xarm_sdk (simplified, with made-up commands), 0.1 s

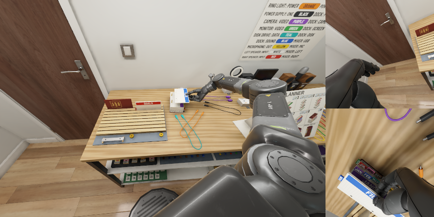R 518 -505 98, 52 84 -15, -5 -14 -99, 0, tips 16 40 124, 24 55 125, 7 54 125, -10 43 56, -22 42 51. L 271 340 477, 0 0 -100, -100 0 0, 96, tips 15 12 123, 21 -106 124, 4 -106 125, -13 -107 122, -28 -104 102. Base. Head -30 44. Camera 76 -42 581, 61 -36 -71, -50 -87 1
right.set_servo_cartesian([518.3, -505.3, 97.6, -98.5, -1.8, -31.7])
right.set_gripper_position(0)
right.move_thumb(15.7, 40.4, 124.3)
right.move_index(23.9, 54.8, 125.2)
right.move_middle(7.2, 53.6, 125.1)
right.move_ring(-9.9, 42.8, 55.9)
right.move_little(-21.8, 42.1, 50.8)
left.set_servo_cartesian([271.3, 339.7, 477.1, -180.0, 0.2, -90.1])
left.set_gripper_position(850)
left.move_thumb(15.0, 12.0, 123.1)
left.move_index(21.1, -105.7, 124.2)
left.move_middle(4.0, -106.2, 125.3)
left.move_ring(-12.6, -106.9, 121.5)
left.move_little(-28.2, -104.4, 102.2)
base.move(0.0, 0.0, 0.0)
head.move(-29.7, 43.9)

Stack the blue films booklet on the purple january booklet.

right.set_servo_cartesian([529.4, -489.4, 97.9, -98.6, -2.9, -31.0])
right.move_thumb(16.7, 57.5, 117.4)
right.move_index(21.9, 47.6, 122.0)
right.move_middle(5.8, 44.5, 120.5)
right.move_ring(-10.0, 43.0, 55.8)
right.move_little(-21.5, 42.1, 50.7)
left.set_servo_cartesian([271.4, 340.2, 476.9, -180.0, 0.2, -90.1])
base.move(-0.1, -0.2, 0.0)
